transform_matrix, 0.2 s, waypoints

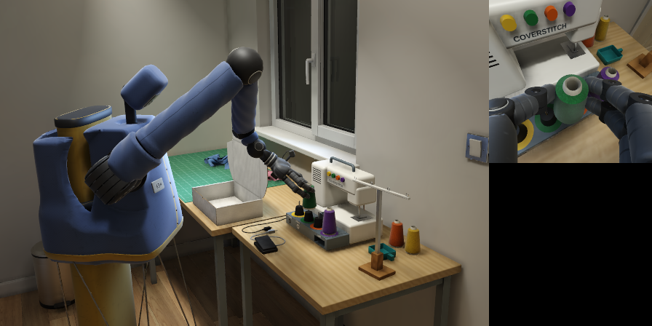R 662 258 207, 76 7 -65, 10 -99 1, 36, tips 0 -29 177, 15 27 178, -15 31 178. Camera 835 -1646 858, -21 94 -27, 98 21 -4
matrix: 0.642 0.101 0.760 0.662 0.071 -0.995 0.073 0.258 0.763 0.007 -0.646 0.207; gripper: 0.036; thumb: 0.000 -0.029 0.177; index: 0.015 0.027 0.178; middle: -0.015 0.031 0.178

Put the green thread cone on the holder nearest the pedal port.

matrix: 0.641 0.107 0.760 0.658 0.071 -0.994 0.080 0.295 0.764 0.003 -0.645 0.208; gripper: 0.021; thumb: 0.000 -0.019 0.174; index: 0.015 0.021 0.176; middle: -0.015 0.022 0.176
